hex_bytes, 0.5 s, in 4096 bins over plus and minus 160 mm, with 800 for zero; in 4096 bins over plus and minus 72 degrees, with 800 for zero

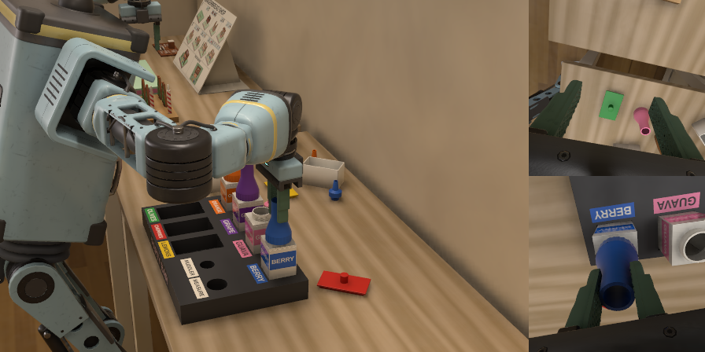R 23 654 1209, 0 100 0, -40 0 91, 28. L -347 537 1981, 0 100 0, 95 0 32, 71. Base. Camera 829, 0 43 90, 100 1 0

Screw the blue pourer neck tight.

800800800805801D22C9F8008008008008008005B8800800800
